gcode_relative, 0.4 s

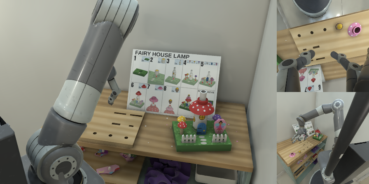R 440 323 167, -1 3 -100, -34 94 3, 47, tips 0 -36 176, 30 125 157, 0 34 178, -30 124 157. Camera -173 -591 828, 57 65 -50, 75 -66 0

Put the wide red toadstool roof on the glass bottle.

G91 G1 X-72.4 Y76.9 Z-39.0 A0.0 B0.0 C0.0 S46.8
